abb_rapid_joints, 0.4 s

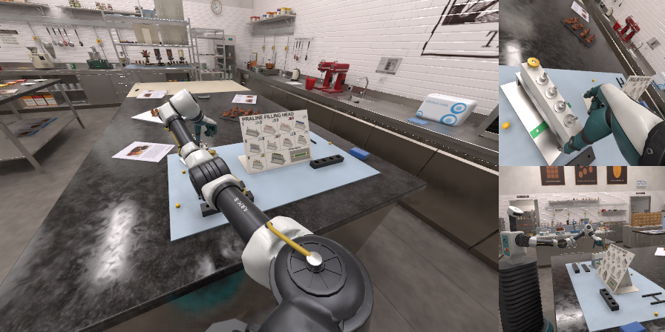R joints 75 25 40 -24 -93 52, 590 -573 204, 0 0 -100, 17 -99 0, 70, tips 15 -11 123, 16 105 124, 6 44 78, -10 40 66, -22 39 59. Torso joints 346. Base. Head -58 34. Camera 58 -80 563, 41 -70 -58, -85 -53 3
MoveAbsJ [74.8,24.6,40.3,-23.8,-92.6,52.1], vmax, fine, tool0;
g_MoveTo 70.3;
Set_thumb [15.2,-11.1,123.4];
Set_index [15.6,104.5,124.0];
Set_middle [6.1,43.9,77.8];
Set_ring [-10.3,39.8,65.8];
Set_little [-21.6,39.2,59.4];
Set_torso [346.0];
Set_base [0.0,0.0,0.0];
Set_head [-58.2,34.3];

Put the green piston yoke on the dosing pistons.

MoveAbsJ [75.5,24.5,40.0,-23.9,-92.6,51.4], vmax, fine, tool0;
g_MoveTo 54.5;
Set_thumb [15.3,2.8,124.0];
Set_index [15.4,88.4,122.6];
Set_middle [6.0,43.4,74.6];
Set_ring [-10.4,39.8,65.2];
Set_little [-21.1,39.3,59.0];
Set_base [0.0,-0.1,0.0];
